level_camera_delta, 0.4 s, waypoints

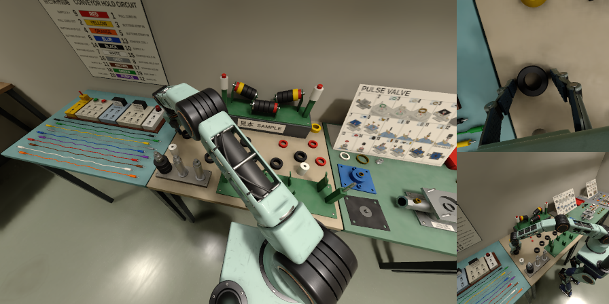R -233 629 599, 6 97 24, 98 -1 -22, 74. Base. Camera 657, 0 80 59, 100 0 0

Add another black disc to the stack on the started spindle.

R500500500500500500453 B500500500
